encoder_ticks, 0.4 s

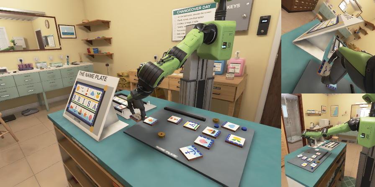R joints 48 53 28 -112 106, 329 -670 78, -6 15 -99, -94 -34 1, 33, tips 15 15 124, 15 80 125, 7 45 63, -10 43 56. Torso joints 746. Base. Camera 877 -838 367, -90 30 -32, 33 94 -3
2593,2647,2370,775,3256,33,15,15,124,15,80,125,7,45,63,-10,43,56,746,0,0,2048

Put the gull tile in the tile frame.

2593,2648,2373,772,3255,18,14,24,123,16,71,124,7,45,63,-10,43,56,788,0,0,2048
